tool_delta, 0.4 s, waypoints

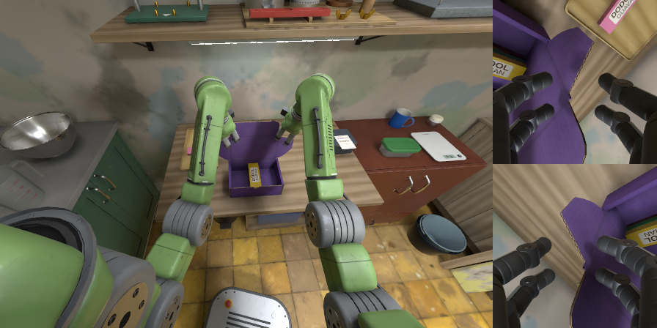R 150 461 535, -7 89 45, -51 35 -78, 43, tips 18 -30 147, 18 29 147, -18 29 147, -18 -30 147. L -79 460 518, 1 89 46, -62 -36 70, 44, tips 19 30 147, 18 -30 147, -18 -29 146, -18 30 147. Base. Camera 692, 0 77 64, 100 0 0

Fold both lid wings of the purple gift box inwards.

R500502505500500500501t500499500i500500500m500500500r500500500 L502498505500500500501t500500500i500500500m500500500r500500500 B500500500
